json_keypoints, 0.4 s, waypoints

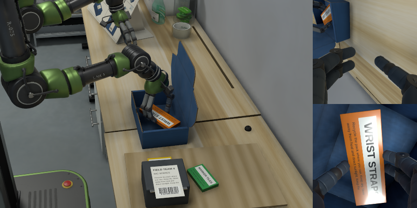R 501 -108 52, 10 -18 -98, -88 -48 0, 50, tips 0 -31 145, 12 35 147, -12 36 147. L 460 239 133, 26 -69 -68, 0 70 -71, 30, tips 0 24 145, 12 -23 147, -12 -23 146. Base. Camera 222 -1193 922, 19 78 -60, 98 -21 3
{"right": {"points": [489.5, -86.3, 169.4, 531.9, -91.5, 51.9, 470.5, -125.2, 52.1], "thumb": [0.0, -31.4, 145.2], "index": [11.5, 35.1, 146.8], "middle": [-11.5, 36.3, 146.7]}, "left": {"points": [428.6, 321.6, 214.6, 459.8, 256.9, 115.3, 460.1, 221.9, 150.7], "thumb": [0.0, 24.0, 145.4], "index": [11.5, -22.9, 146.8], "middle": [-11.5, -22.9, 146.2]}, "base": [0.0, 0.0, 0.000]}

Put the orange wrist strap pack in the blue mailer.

{"right": {"points": [489.0, -86.8, 139.7, 525.1, -95.6, 22.3, 476.8, -122.1, 22.4], "thumb": [0.0, -23.7, 144.2], "index": [11.5, 25.2, 145.4], "middle": [-11.5, 32.3, 146.4]}, "left": {"points": [428.8, 321.7, 214.4, 460.0, 257.1, 115.0, 460.2, 221.8, 150.6], "thumb": [0.0, 23.9, 145.1], "index": [11.5, -22.8, 146.9], "middle": [-11.5, -23.5, 146.0]}, "base": [0.1, 0.0, 0.000]}
